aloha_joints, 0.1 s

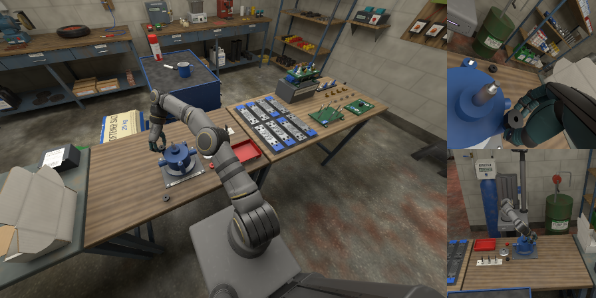R joints 3 64 44 37 -3 98 -105, 527 186 133, 1 0 -100, -63 77 0, 28, tips 13 18 105, 20 59 106, 5 58 105. Torso joints 513. Base. Camera 9 126 659, 56 -28 -78, -45 -89 0
[0.045, 1.118, 0.770, 0.646, -0.057, 1.709, -1.839, 0.35, 0.013, 0.018, 0.105, 0.020, 0.059, 0.106, 0.005, 0.058, 0.105, 0.513, 0.000, 0.000, 0.000]

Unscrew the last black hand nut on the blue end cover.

[0.202, 0.952, 0.776, 0.995, 0.037, 1.395, -1.626, 0.47, 0.012, 0.013, 0.104, 0.020, 0.065, 0.105, 0.005, 0.064, 0.105, 0.513, 0.000, 0.000, 0.000]
